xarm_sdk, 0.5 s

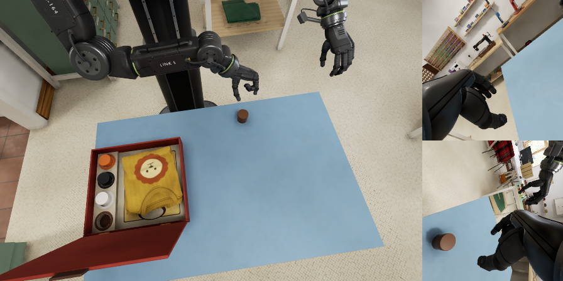R 271 255 961, 41 11 -90, -28 96 -1, 29, tips 13 10 104, 13 68 106, 5 36 62, -9 34 55, -18 32 50. L 237 509 1002, 25 6 -97, -95 -19 -26, 40, tips 12 -13 104, 18 -66 105, 3 -66 105, -10 -66 102, -23 -68 92. Base. Camera 666 118 1529, -40 1 -91, 11 99 -4
right.set_servo_cartesian([271.3, 255.0, 960.9, -179.6, 25.2, -163.4])
right.set_gripper_position(308)
right.move_thumb(12.7, 10.5, 104.4)
right.move_index(12.8, 68.2, 105.6)
right.move_middle(5.2, 36.3, 62.5)
right.move_ring(-8.6, 34.3, 55.3)
right.move_little(-18.1, 32.5, 50.4)
left.set_servo_cartesian([237.2, 509.3, 1002.4, -165.2, 0.3, -78.3])
left.set_gripper_position(424)
left.move_thumb(12.5, -13.0, 104.5)
left.move_index(17.6, -65.7, 105.2)
left.move_middle(3.3, -66.0, 105.4)
left.move_ring(-10.4, -65.9, 102.1)
left.move_little(-23.3, -67.6, 91.9)
base.move(0.0, 0.0, 0.0)

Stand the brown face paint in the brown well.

right.set_servo_cartesian([270.5, 255.1, 944.6, -179.7, 25.1, -163.4])
right.set_gripper_position(314)
right.move_thumb(12.0, 10.3, 104.3)
right.move_index(13.0, 68.5, 105.6)
right.move_middle(5.2, 36.3, 62.6)
right.move_ring(-8.7, 34.3, 55.3)
right.move_little(-17.7, 32.9, 50.1)
left.set_servo_cartesian([236.8, 509.0, 985.9, -165.1, 0.4, -78.3])
left.set_gripper_position(423)
left.move_thumb(12.3, -12.3, 104.6)
left.move_index(17.6, -66.0, 105.4)
left.move_middle(2.9, -66.6, 105.1)
left.move_ring(-10.8, -66.0, 102.5)
left.move_little(-23.4, -67.6, 92.4)
